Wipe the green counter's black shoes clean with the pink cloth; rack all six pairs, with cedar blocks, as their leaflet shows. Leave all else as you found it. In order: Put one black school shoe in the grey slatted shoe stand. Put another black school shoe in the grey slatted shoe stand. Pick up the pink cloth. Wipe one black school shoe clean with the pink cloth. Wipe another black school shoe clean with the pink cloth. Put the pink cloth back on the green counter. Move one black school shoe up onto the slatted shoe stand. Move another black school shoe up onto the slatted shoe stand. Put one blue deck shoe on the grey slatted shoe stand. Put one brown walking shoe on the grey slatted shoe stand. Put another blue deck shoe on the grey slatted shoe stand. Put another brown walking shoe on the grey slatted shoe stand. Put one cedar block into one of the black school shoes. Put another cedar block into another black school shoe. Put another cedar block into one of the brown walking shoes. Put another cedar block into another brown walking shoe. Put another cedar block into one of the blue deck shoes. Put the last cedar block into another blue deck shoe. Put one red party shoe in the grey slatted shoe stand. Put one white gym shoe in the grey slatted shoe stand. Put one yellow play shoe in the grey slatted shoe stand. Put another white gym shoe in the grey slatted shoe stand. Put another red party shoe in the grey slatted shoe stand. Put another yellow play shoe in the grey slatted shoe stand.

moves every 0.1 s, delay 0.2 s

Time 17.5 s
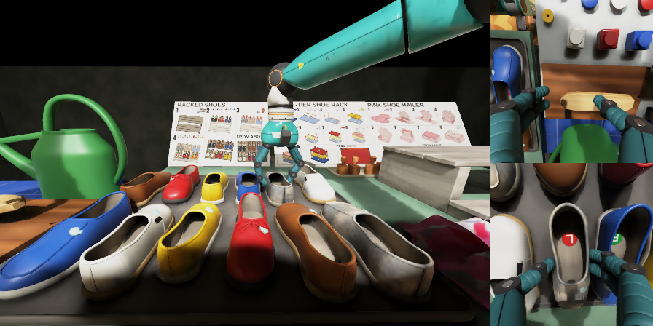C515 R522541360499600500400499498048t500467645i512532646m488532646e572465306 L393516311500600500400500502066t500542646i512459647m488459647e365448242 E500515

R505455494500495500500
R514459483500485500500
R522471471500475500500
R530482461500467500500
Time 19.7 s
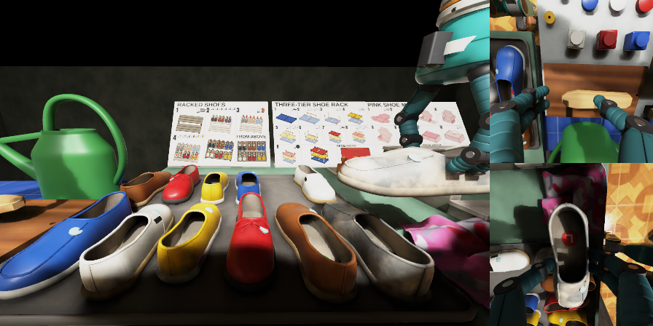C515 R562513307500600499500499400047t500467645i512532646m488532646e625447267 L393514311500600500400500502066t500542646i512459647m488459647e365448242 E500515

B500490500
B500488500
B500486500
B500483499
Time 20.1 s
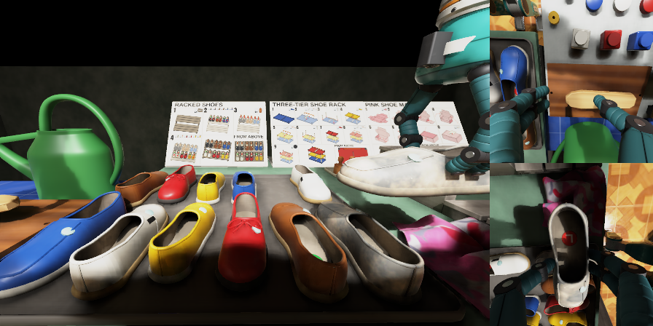C515 R562513307500600499500499400047t500467645i512532646m488532646e625447267 L393514311500600500400500502066t500542646i512459647m488459647e365448242 E500515

B499481499
B499479500
B500477500
B500476499
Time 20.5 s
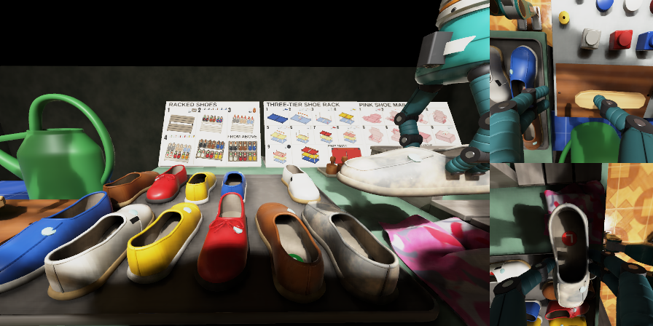C515 R562513307500600499500499400047t500467645i512532646m488532646e625447267 L393514311500600500400500502066t500542646i512459647m488459647e365448242 E500515

B500474499
B500472500
B500470500
B499469499
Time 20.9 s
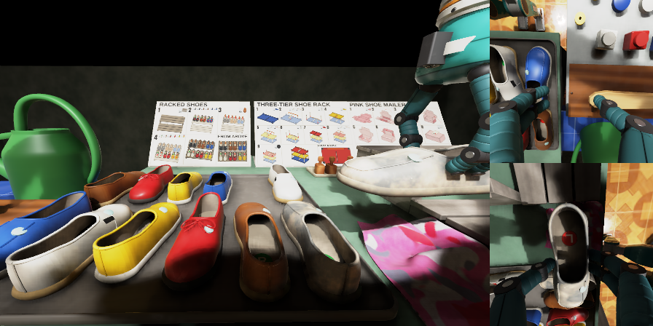C515 R562513307500600499500499400047t500467645i512532646m488532646e625447267 L393514311500600500400500502066t500542646i512459647m488459647e365448242 E500515

B499468499
B500466499
B500465499
B499464499
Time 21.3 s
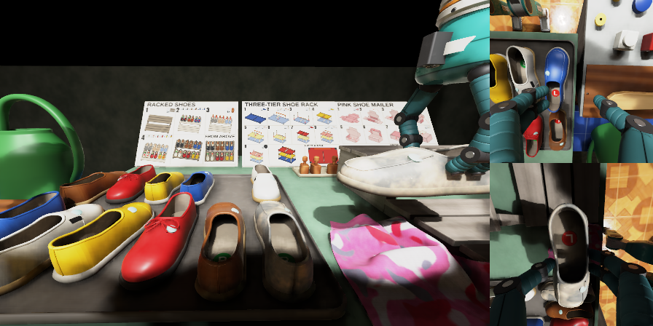C515 R562513307500600499500499400047t500467645i512532646m488532646e625447267 L393514311500600500400500502066t500542646i512459647m488459647e365448242 E500515

B499463500
B500462500
B500461499
L500500501 B499460499
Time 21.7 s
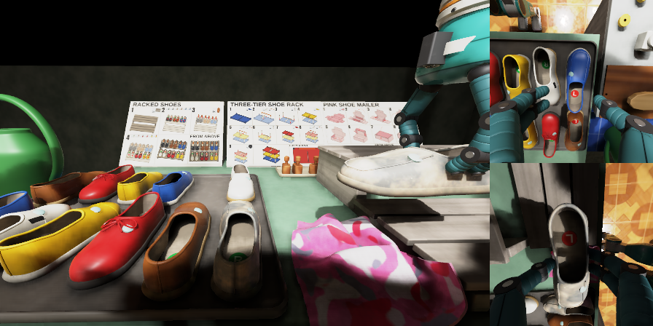C515 R562513307500600499500499400047t500467645i512532646m488532646e625447267 L393514311500600500400500502066t500542646i512459647m488459647e365448242 E500515

B499460499
B500460499
B500460499
B500460499
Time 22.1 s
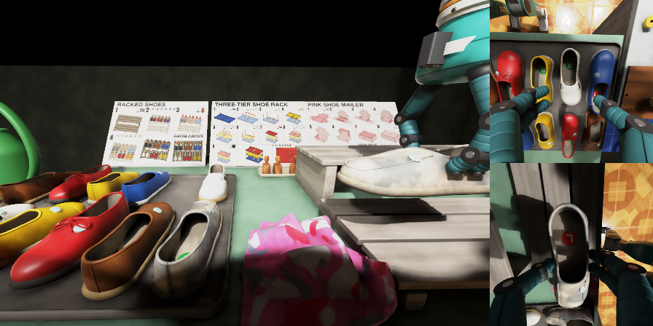C515 R562513307500600499500499400047t500467645i512532646m488532646e625447267 L393514311500600500400500502066t500542646i512459647m488459647e365448242 E500515

B499460499
B499460499
B499460500
B500460500
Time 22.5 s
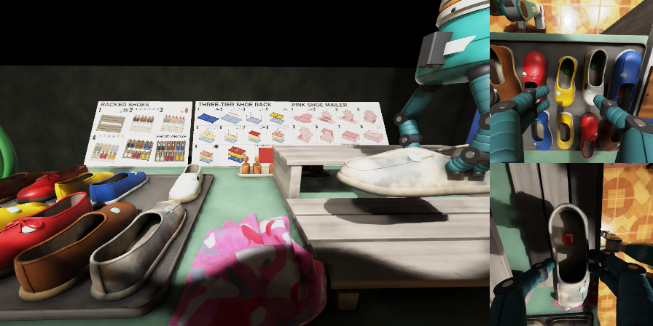C515 R562513307500600499500499400047t500467645i512532646m488532646e625447267 L393514311500600500400500502066t500542646i512459647m488459647e365448242 E500515

R500500500 B500461499
B500462499
B499463499
B499464499
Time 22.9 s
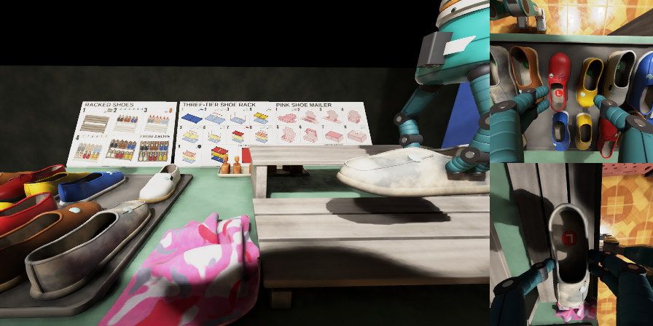C515 R562514307499600499500499400047t500467645i512532646m488532646e625447267 L393513311500600500400500502066t500542646i512459647m488459647e365448242 E500515

B499465499
B500466500
B500467500
B500468499
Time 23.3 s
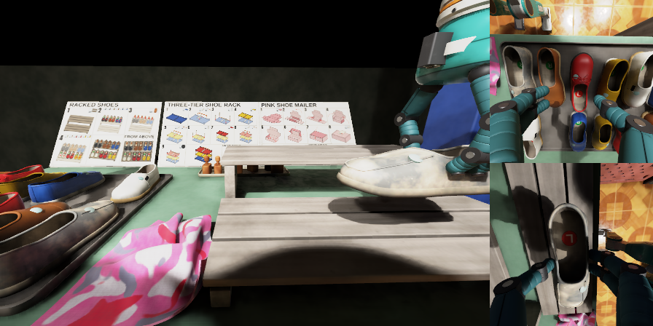C515 R562514307499600499500499400047t500467645i512532646m488532646e625447267 L393513311500600500400500502066t500542646i512459647m488459647e365448242 E500515

B500469499
B500471499
B499473500
B499475500
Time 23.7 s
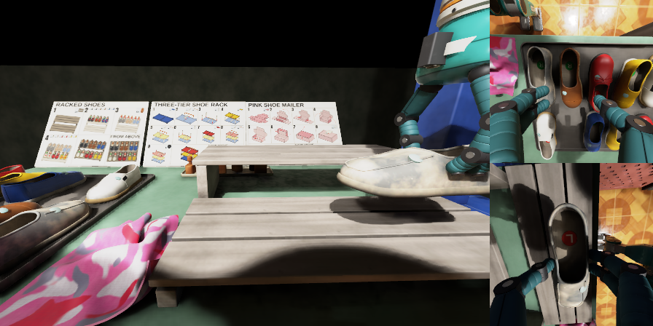C515 R562514307499600499500499400047t500467645i512532646m488532646e625447267 L393513311500600500400500502066t500542646i512459647m488459647e365448242 E500515

B500477499
B500479499
B500481500
B500483500
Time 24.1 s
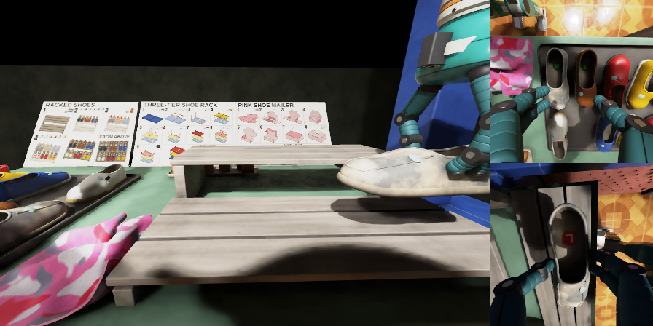C515 R562514307499600499500499400047t500467645i512532646m488532646e625447267 L393513311500600500400500502066t500542646i512459647m488459647e365448242 E500515

B500485500
B499487500
B500489500
B500492499
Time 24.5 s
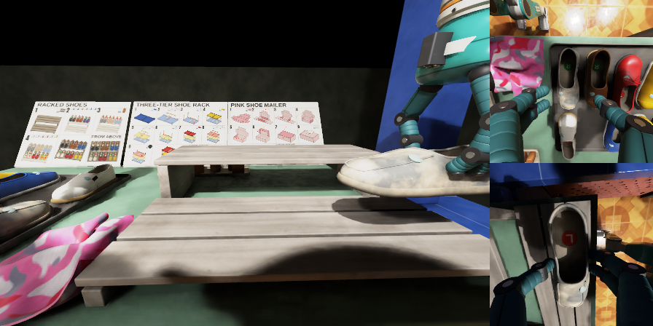C515 R562514307499600499500499400047t500467645i512532646m488532646e625447267 L393513311500600500400500502066t500542646i512459647m488459647e365448242 E500515

B500494499
B500496500
hold
hold
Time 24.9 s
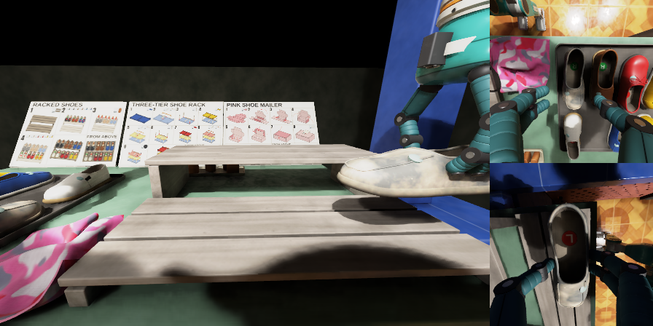C515 R562514307499600499500499400047t500467645i512532646m488532646e625447267 L393513311500600500400500502066t500542646i512459647m488459647e365448242 E500515

hold
L499509499
L498520498
L496536496500499500500
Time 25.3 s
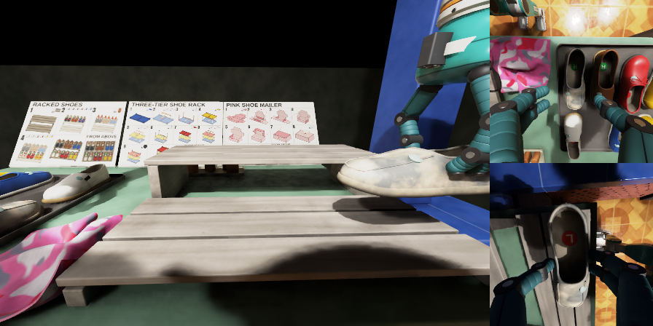C515 R562514307500600499500499400047t500467645i512532646m488532646e625447267 L393514311500600500400500502066t500542646i512459647m488459647e365448242 E500515

L495548495
L496546496
L498536498t500496500i500504500m500504500
L499527499t500495500i500505500m500505500
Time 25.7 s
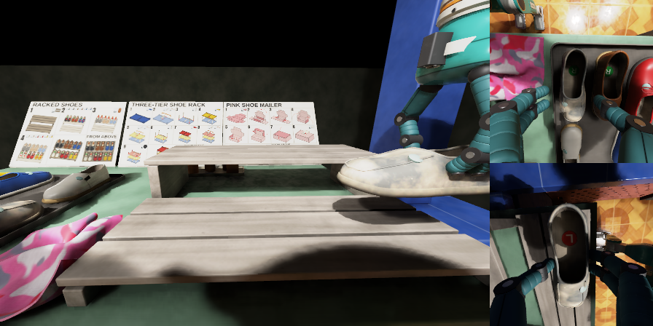C515 R562514307500600499500499400047t500467645i512532646m488532646e625447267 L392528309500600500400500501066t500542646i512459647m488459647e364450242 E500515

L499520499t500495500i500505500m500505500
L499510499t500495500i500505500m500505500
L500503500t500495500i500505500m500505500
Lt500495500i500505500m500505500
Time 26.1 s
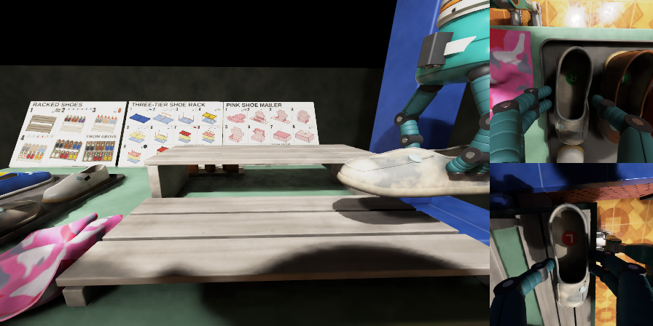C515 R562514307500600499500499400047t500467645i512532646m488532646e625447267 L391541309500600500400500501058t500538646i512463647m488463647e364454245 E500515

Lt500500499i500505500m500501500
Lt500495499i500503499m500504499
Lt500485497i500510498m500511498
L500498500t500475494i500517496m500518496
R499500504500499500500 L500490500t500473492i500519495m500520495
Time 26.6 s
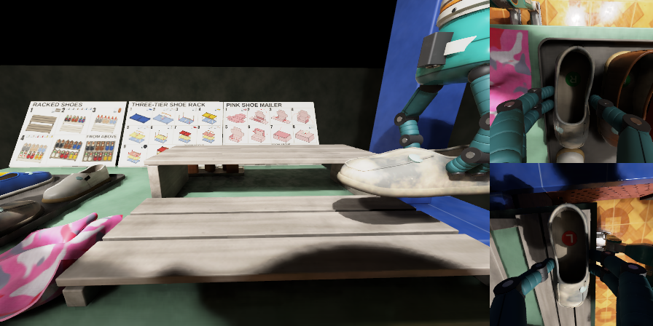C515 R562514307500600499500499400047t500467645i512532646m488532646e625447267 L391542309500600500400500501051t500535645i512468647m488467647e364455245 E500515

R498500508 L501479500i500521495m500521495
R497500510500499500500 L502465500500503500500t500474492
R497500509500498500500 L504456500500507500500
R499500505 L511464500500517500500
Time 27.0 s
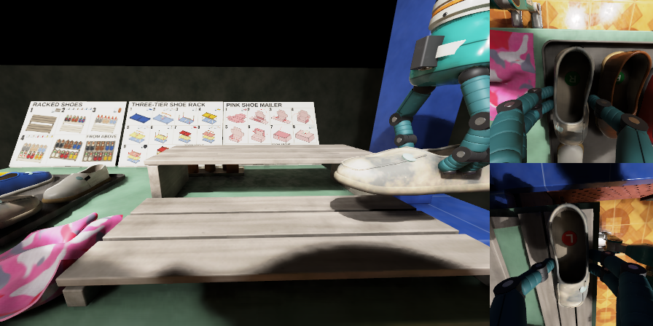C515 R561514309500600499501499400047t500467645i512532646m488532646e624448268 L391535309500600500400500502048t500533645i512468647m488468647e364453244 E500515

L519479500500528500500
L524490501500537500500
L527495502500541500500
L529497501500543500500
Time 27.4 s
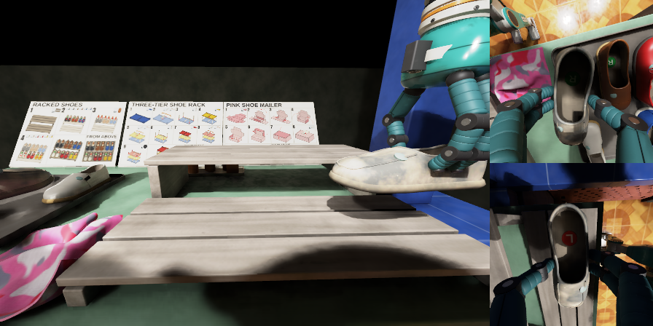C515 R561514311500600499503499400047t500467645i512532646m488532646e623448270 L397522309500600500406500533048t500533645i512468647m488468647e365449242 E500515

L528497501500543500500
L528497501500544500500e503510518
L529498501500544500500e504511520
L529497501500544500500e505511521
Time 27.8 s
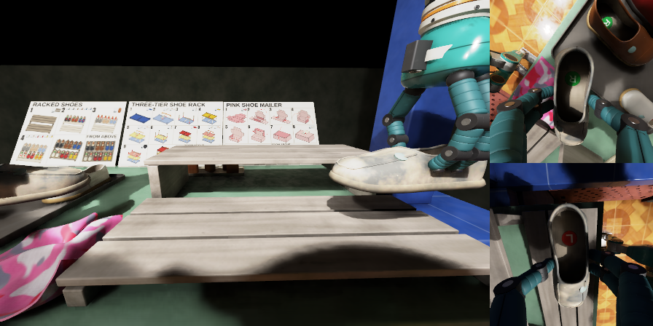C515 R561514311500600499502499400047t500467645i512532646m488532646e623448270 L410521309500600500445500583048t500533645i512468647m488468647e365454248 E500515

L528497501500543500500
L528497501500543500500
L528498501500543500500
L529497501501544500500
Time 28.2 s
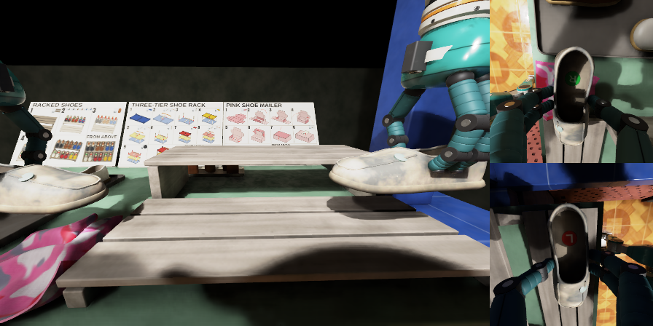C515 R561514311500600499503499400047t500467645i512532646m488532646e623448270 L422520309500600500508500600048t500533645i512468647m488468647e367459257 E500515

L529497501500544500500
L528497501500543500500e514511525
L528497502500543500500e514509524
L529497501500544500500e517508525
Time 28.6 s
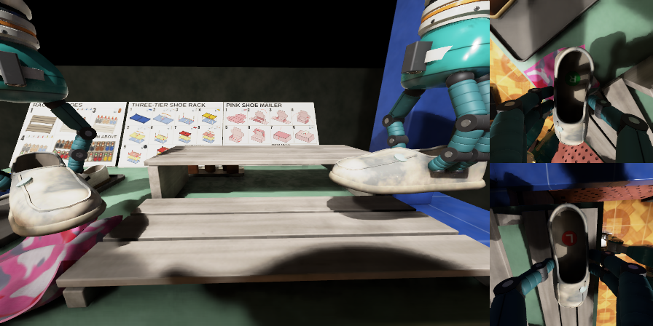C515 R561514311500600499503499400047t500467645i512532646m488532646e623448270 L435519310500600500567500574048t500533645i512468647m488468647e371466268 E500515

L529497501500544500500e519508525
L529497501500543500500
L528498501500543500500
L528497501500544500500
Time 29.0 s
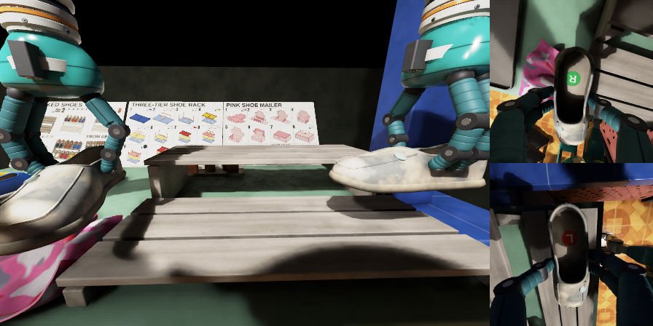C515 R561514311500600499502499400047t500467645i512532646m488532646e623448270 L447518310500600500599500517048t500533645i512468647m488468647e378469278 E500515

L528497501500544500500
L529496501500544500500
L528497501500543500500e522493518
L528497501500543500500e522489517
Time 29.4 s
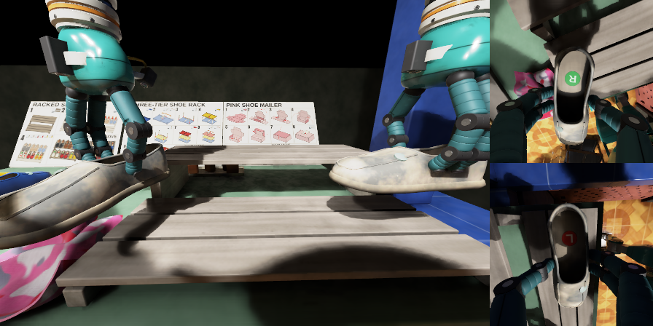C515 R561514311500600499502499400047t500467645i512532646m488532646e623448270 L459517311500600500588500453048t500533645i512468647m488468647e388473288 E500515

L528497501500543500500e525496517
L528497501500543500500e525501516
L526497501500540500500e522491513
L519498500500530500500e517489509
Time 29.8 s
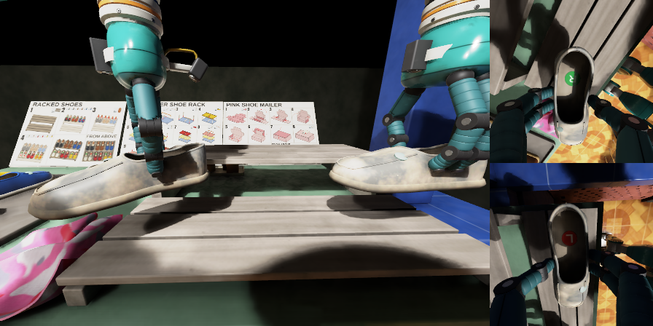C515 R561514311500600499502499400047t500467645i512532646m488532646e623448270 L472516311500600500542500409048t500533645i512468647m488468647e398471296 E500515

L512498500500519500500e510493505
L506499500500509500500
L502499501500503500500
hold
